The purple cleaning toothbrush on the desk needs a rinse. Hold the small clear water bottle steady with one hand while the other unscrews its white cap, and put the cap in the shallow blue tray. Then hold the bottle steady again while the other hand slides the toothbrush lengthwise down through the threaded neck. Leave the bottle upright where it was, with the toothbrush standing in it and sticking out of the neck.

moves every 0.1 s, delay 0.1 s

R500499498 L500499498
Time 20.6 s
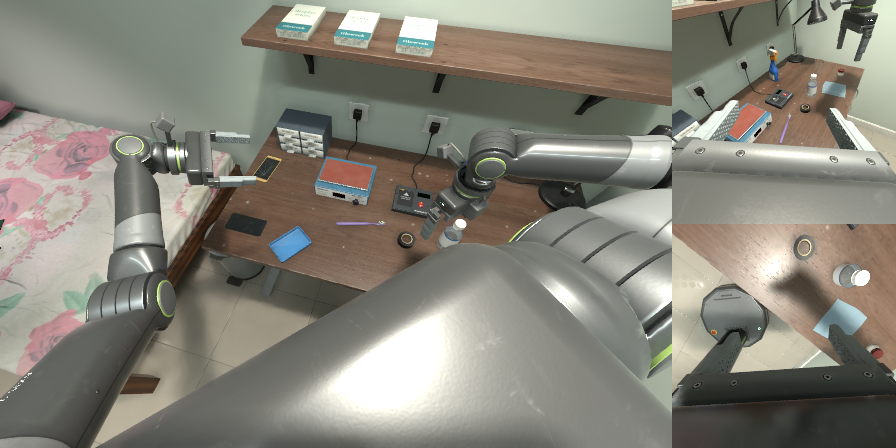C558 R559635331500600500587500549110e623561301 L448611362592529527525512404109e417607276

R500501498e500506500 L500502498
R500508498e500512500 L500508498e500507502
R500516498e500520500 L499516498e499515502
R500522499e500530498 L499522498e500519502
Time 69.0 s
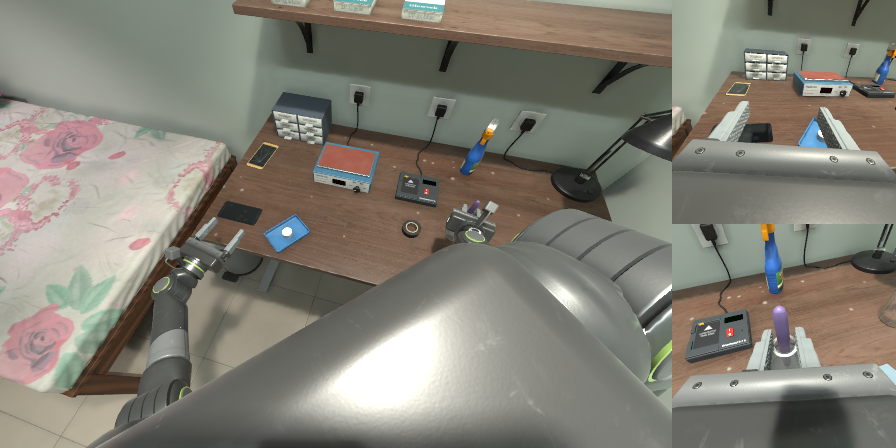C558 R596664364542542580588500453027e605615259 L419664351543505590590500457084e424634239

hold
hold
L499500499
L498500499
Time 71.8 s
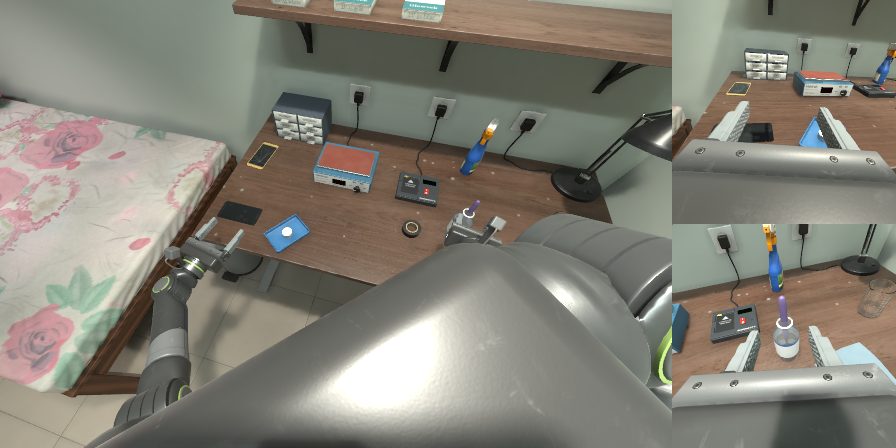C558 R586650344542542580588500453060e603612240 L419665351543505590590500457084e424634240

hold
hold
R499499500
hold
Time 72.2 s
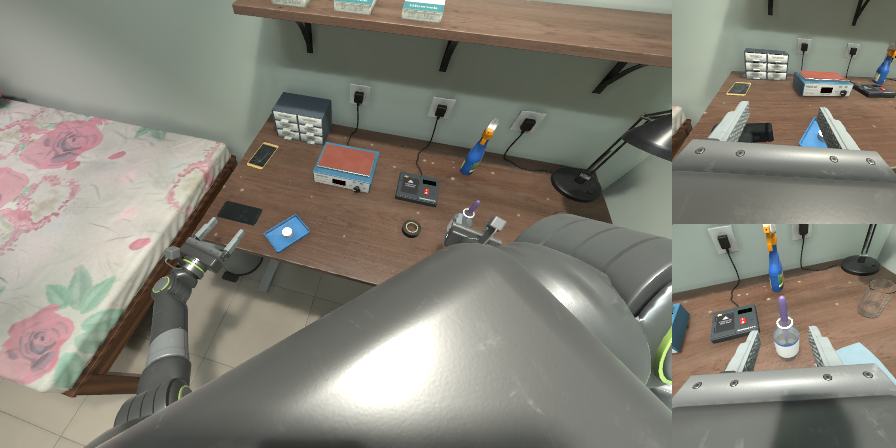C558 R586650344542542580588500453060e603612240 L419665351543505590590500457084e424634240

hold
hold
hold
hold
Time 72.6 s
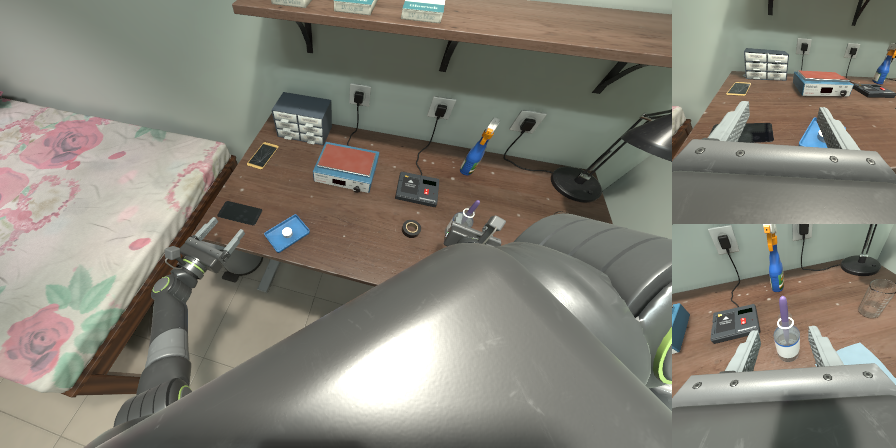C558 R586650344542542580588500453060e603612241 L419665351543505590590500457084e424634240

hold
hold
hold
hold
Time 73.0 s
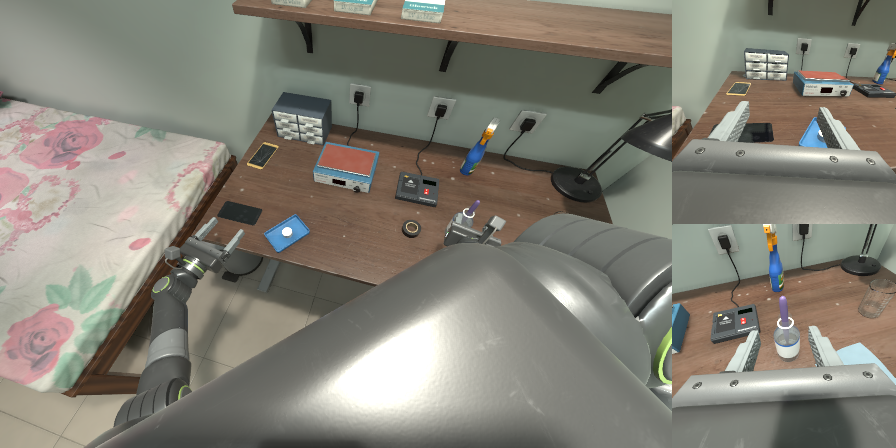C558 R586650344542542580588500453060e603612241 L419665351543505590590500457084e424634240

hold
hold
hold
hold
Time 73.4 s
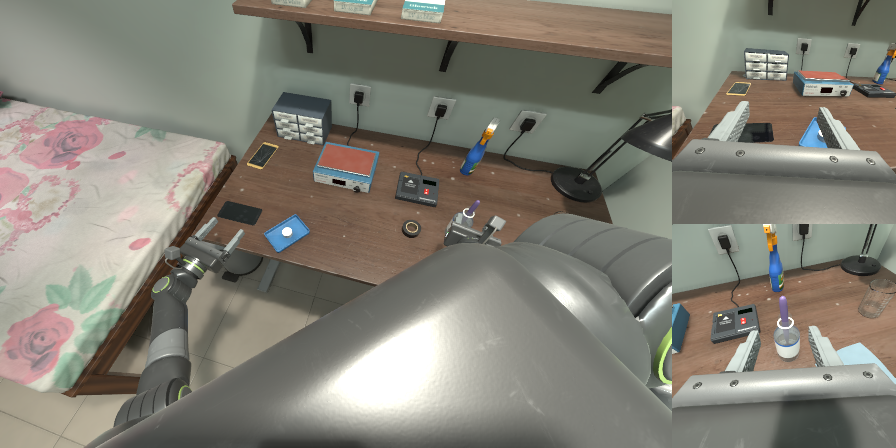C558 R586650344542542580588500453060e603612241 L419665351543505590590500457084e424634240

hold
hold
hold
hold
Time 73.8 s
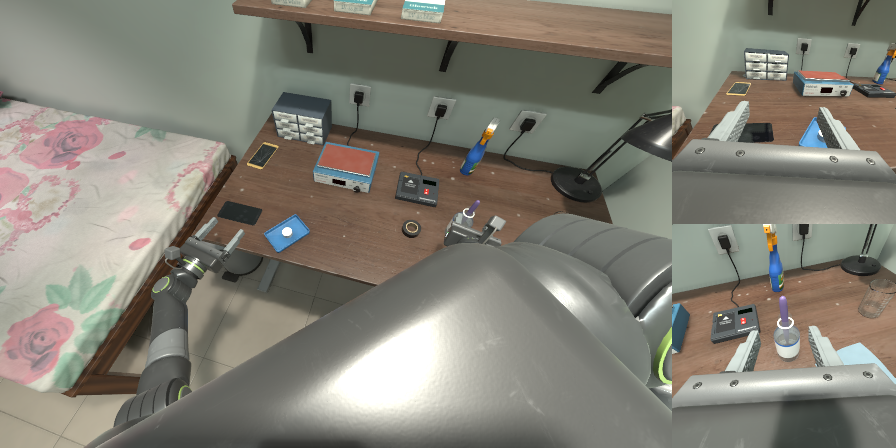C558 R586650344542542580588500453060e603612241 L419665351543505590590500457084e424634240

done
